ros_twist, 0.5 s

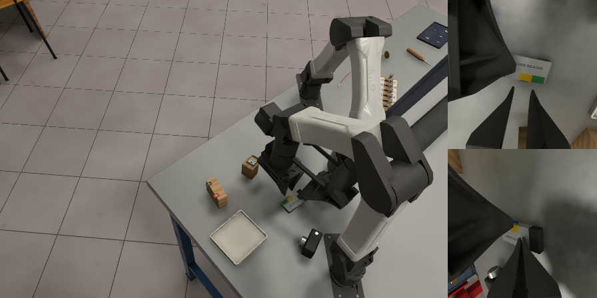R 141 102 23, 55 33 -77, -54 -56 -63, 2. L 179 94 35, 1 -3 -100, 80 61 -1, 23. Camera 345 549 834, 0 -59 -81, -100 -1 0

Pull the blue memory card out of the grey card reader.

right_twist: {linear: {x: 0.000, y: 0.000, z: 0.000}, angular: {x: 0.00, y: 0.00, z: 0.00}}
right_gripper: {position: 0.002}
left_twist: {linear: {x: -0.001, y: 0.005, z: -0.038}, angular: {x: 0.03, y: -0.02, z: 0.02}}
left_gripper: {position: 0.023}
